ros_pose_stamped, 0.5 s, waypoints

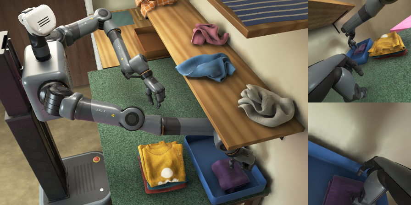R 750 -527 60, -3 2 -100, 95 -30 -3, 30, tips 17 15 123, 26 79 125, 6 44 75, -13 41 67. L 504 -109 112, 0 -27 -96, -51 82 -23, 17, tips 17 -23 123, 26 -70 125, 6 -44 75, -13 -40 67. Base. Camera 228 -1092 1070, 19 71 -68, 96 -28 -2
right_pose: {position: {x: 0.7497, y: -0.5275, z: 0.0598}, orientation: {x: -0.807, y: -0.591, z: 0.006, w: 0.015}}
right_gripper: {position: 0.0302}
right_thumb: {thumb_x: 0.0165, thumb_y: 0.0146, thumb_z: 0.1235}
right_index: {index_x: 0.0264, index_y: 0.0787, index_z: 0.1247}
right_middle: {middle_x: 0.0056, middle_y: 0.0440, middle_z: 0.0750}
right_ring: {ring_x: -0.0131, ring_y: 0.0406, ring_z: 0.0665}
left_pose: {position: {x: 0.5044, y: -0.1090, z: 0.1115}, orientation: {x: 0.264, y: -0.955, z: 0.133, w: 0.035}}
left_gripper: {position: 0.0174}
left_thumb: {thumb_x: 0.0167, thumb_y: -0.0230, thumb_z: 0.1232}
left_index: {index_x: 0.0256, index_y: -0.0699, index_z: 0.1251}
left_middle: {middle_x: 0.0056, middle_y: -0.0438, middle_z: 0.0749}
left_ring: {ring_x: -0.0131, ring_y: -0.0401, ring_z: 0.0666}
base: {forward: 0.0000, left: 0.0000, turn_left: 0.000}

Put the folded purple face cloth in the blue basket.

right_pose: {position: {x: 0.7492, y: -0.5273, z: 0.0463}, orientation: {x: -0.807, y: -0.590, z: 0.007, w: 0.015}}
right_gripper: {position: 0.0304}
right_thumb: {thumb_x: 0.0166, thumb_y: 0.0144, thumb_z: 0.1235}
right_index: {index_x: 0.0266, index_y: 0.0788, index_z: 0.1247}
right_middle: {middle_x: 0.0056, middle_y: 0.0440, middle_z: 0.0751}
right_ring: {ring_x: -0.0132, ring_y: 0.0406, ring_z: 0.0666}
left_pose: {position: {x: 0.5048, y: -0.1089, z: 0.0992}, orientation: {x: 0.264, y: -0.955, z: 0.133, w: 0.036}}
left_thumb: {thumb_x: 0.0168, thumb_y: -0.0235, thumb_z: 0.1233}
left_index: {index_x: 0.0256, index_y: -0.0703, index_z: 0.1246}
left_middle: {middle_x: 0.0056, middle_y: -0.0438, middle_z: 0.0757}
left_ring: {ring_x: -0.0131, ring_y: -0.0404, ring_z: 0.0674}
